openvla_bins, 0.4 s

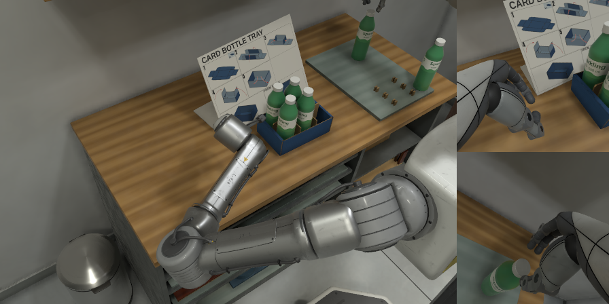R 544 -557 1634, -1 65 76, -45 -68 58, 47, tips 13 19 134, 25 82 135, 7 82 136, -11 43 72. L 34 -42 1330, 35 43 84, 53 64 -55, 6, tips 17 -35 122, 18 -66 123, 7 -47 80, -11 -43 71. Base. Camera 1115, 1 -66 -75

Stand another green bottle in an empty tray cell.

128 141 142 128 126 128 86 129 132 128 128 123 128 128 122 128 128 128 128 128 128 128 128 128 128 15 128 128 128 128 128 128 128 128 128 128 128 128 128 128 128
